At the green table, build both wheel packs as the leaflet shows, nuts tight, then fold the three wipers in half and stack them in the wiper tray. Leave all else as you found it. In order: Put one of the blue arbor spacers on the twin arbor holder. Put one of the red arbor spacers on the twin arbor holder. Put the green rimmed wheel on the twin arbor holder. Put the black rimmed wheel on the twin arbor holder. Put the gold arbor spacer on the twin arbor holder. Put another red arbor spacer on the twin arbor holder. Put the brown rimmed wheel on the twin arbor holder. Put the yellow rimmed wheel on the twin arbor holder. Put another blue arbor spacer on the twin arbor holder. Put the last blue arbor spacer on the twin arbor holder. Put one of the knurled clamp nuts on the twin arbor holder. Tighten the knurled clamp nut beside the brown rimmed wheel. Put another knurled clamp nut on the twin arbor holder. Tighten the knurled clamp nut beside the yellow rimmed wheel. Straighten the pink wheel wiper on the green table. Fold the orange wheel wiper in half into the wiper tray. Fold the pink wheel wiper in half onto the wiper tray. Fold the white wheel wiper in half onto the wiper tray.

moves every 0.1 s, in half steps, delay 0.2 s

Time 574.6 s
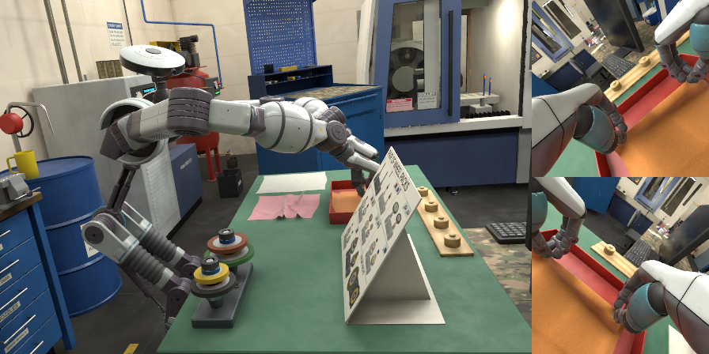C516 R572621580499600500600501499000t522551651i529570653m506568653e447529533 L580619627500600500406500534000t522446651i530430655m506433652e503559741

R515514498 L515514498
R510508498 L511508499
R506504500 L506504500
hold
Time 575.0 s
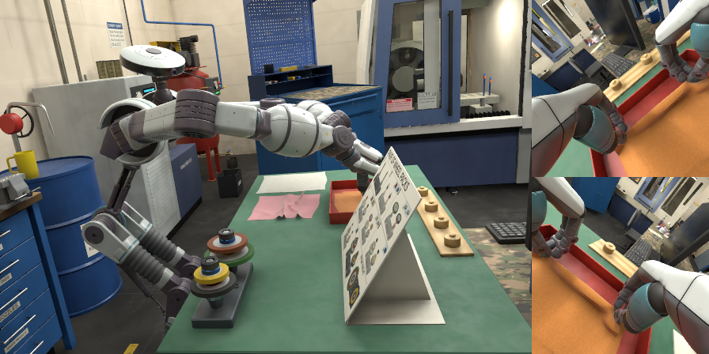C516 R576624579499600500600501499000t521551651i529570653m506568653e451531536 L584622627500600500406500534000t522446651i530430655m506433652e503561738

hold
hold
R497496500 L497496500
R494492500 L494492500
R492486500 L490486502
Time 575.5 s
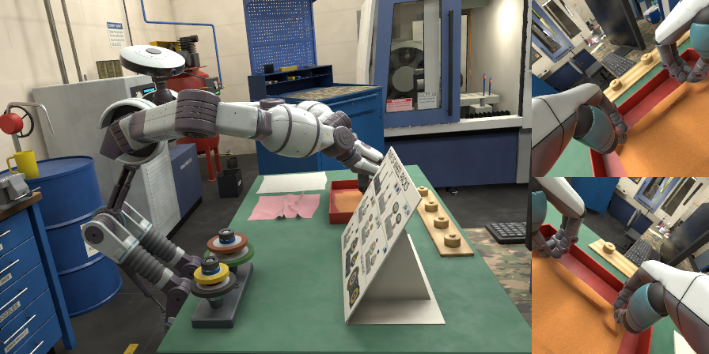C516 R577625580499600500600501499000t521551651i529570653m506568653e452531536 L584622627500600500406500534000t522446651i530430655m506433652e503561737

R487484502 L487482502
R485478502 L485476502
R483476501 L482474502
R483474501 L480474501
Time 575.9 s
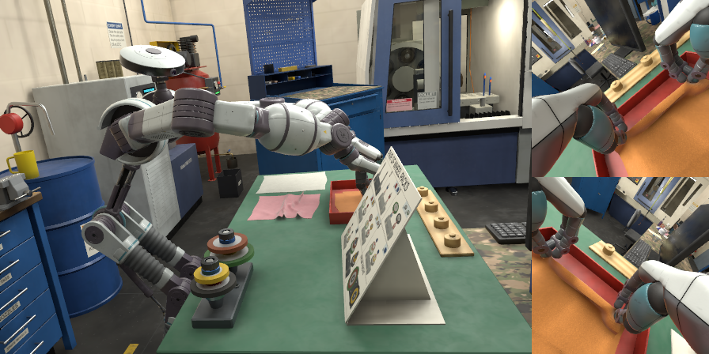C516 R575622580499600500600501499000t521551651i529570653m506568653e450530535 L582619627500600500406500534000t522446651i530430655m506433652e503560739

R483476501 L479476503e501480511
R483476504 L479476503
R480478504 L480474504
R479480503 L479476503
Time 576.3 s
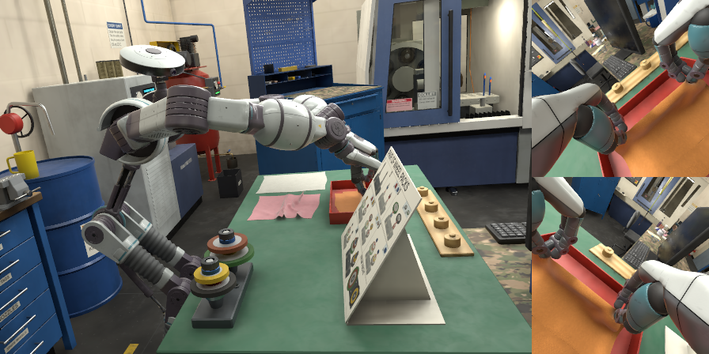C516 R571616580500600500600500499000t521551651i529570653m506568653e447527533 L578614628500600500406500534000t522446651i530430655m506433652e503557741

R479478503 L478478504
R479480503e479498487 L476480503
R478482504 L476478503
R479482503 L475480504
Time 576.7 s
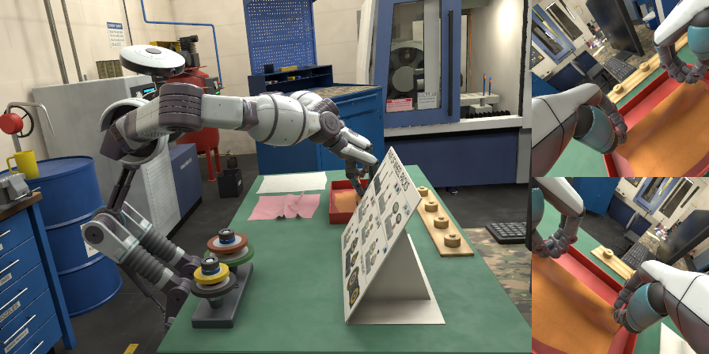C516 R567612581500600500600500499000t521551651i529570653m506568653e443525531 L574609628500600500406500534000t522446651i530430655m506433652e502555744

R478480504 L473480503
R478482504 L475480504
R475482504 L473480503e499482510
R476482503 L475482504
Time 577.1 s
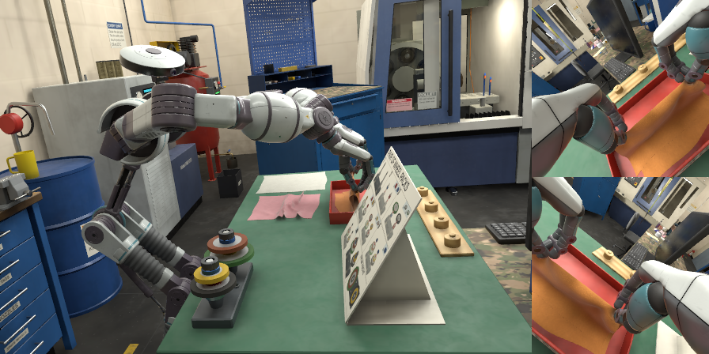C516 R562608582500600500600500499000t521551651i529570653m506568653e439525528 L568605629500600500406500534000t522446651i530430655m506433652e502553747

R475484504 L473482503
R478486504 L476482503
R483486504 L480484504
R487488502 L485490502
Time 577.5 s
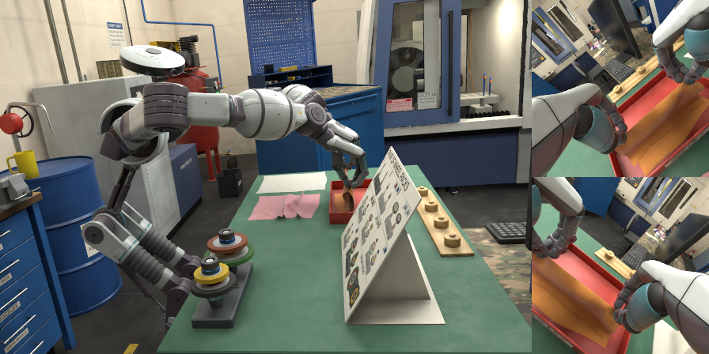C516 R557605583500600500600500499000t521551651i529570653m506568653e435524526 L563601630500600500406500534000t522446651i530430655m506433652e502550750

R490494502 L490494499
R494498500 L496496499
hold
hold
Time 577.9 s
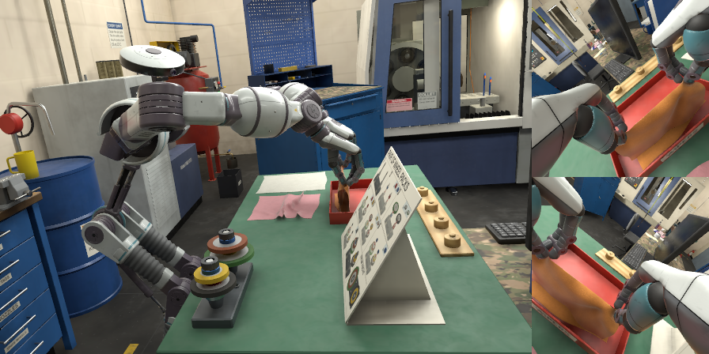C516 R554603583499600500600501499000t521551651i529570653m506568653e432523525 L560599630500600500406500534000t522446651i530430655m506433652e502549751

hold
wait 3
R500498500 L499498501
L496496502
R499496501 L494492500
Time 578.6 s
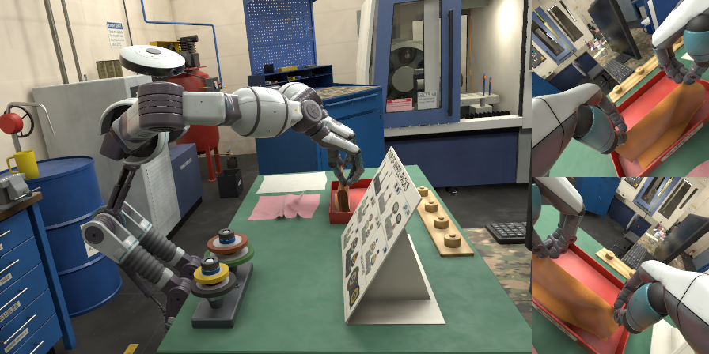C516 R554603583499600500600501499000t521551651i529570653m506568653e432523525 L560599630500600500406500534000t522446651i530430655m506433652e502549751

R497494500 L493492502
R497494500 L487492502
R494494500 L485496502
R493496502 L483498501
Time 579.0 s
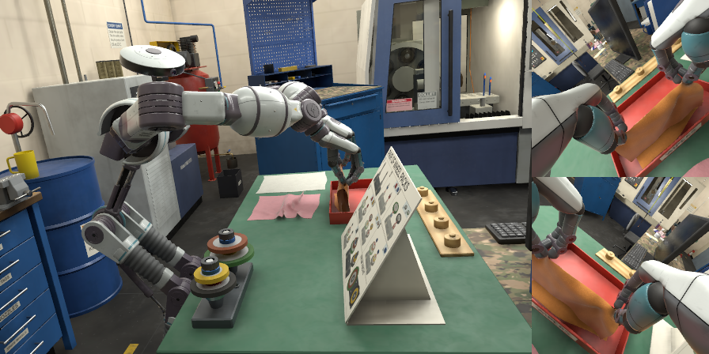C516 R554602583499600500600501499000t521551651i529570653m506568653e432523525 L559598630500600500406500534000t522446651i530430655m506433652e502548752

R492498500 L482500502e499490504
R492500500 L483500501e499490504
R492500500 L486498501
L489502501
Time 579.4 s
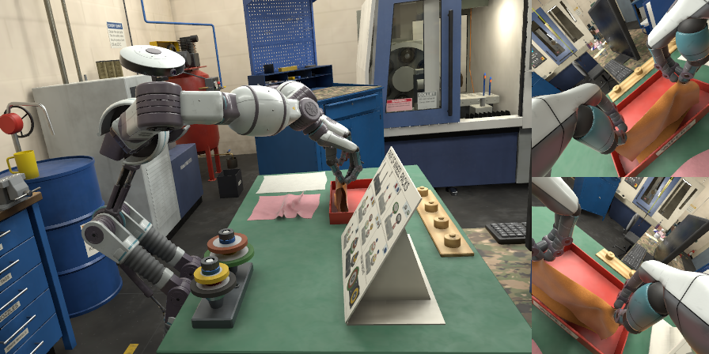C516 R553601583499600500600501499000t521551651i529570653m506568653e431522524 L555597631500600500406500534000t522446651i530430655m506433652e501547753

R496500502 L493500502
L496500502
hold
hold
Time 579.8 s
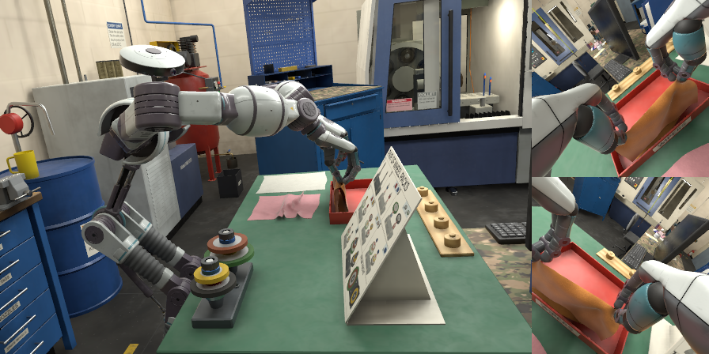C516 R551601583499600500600501499000t521551651i529570653m506568653e430522524 L553597631500600500406500534000t522446651i530430655m506433652e501547754

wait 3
R503502500 L500504500
R503506500 L503508500
R504512498 L506514500
R506516500 L507518501
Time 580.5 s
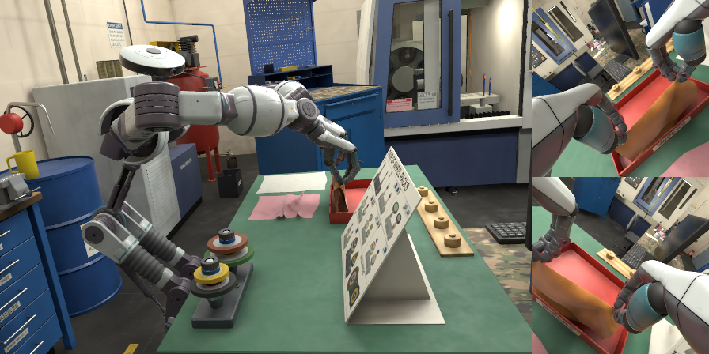C516 R551601583499600500600501499000t521551651i529570653m506568653e430522524 L552597631500600500406500534000t522446651i530430655m506433652e501547754

R511518499 L508520500
R514516499e514512505 L514520499
R515516498 L515518498
R514518496 L518520498
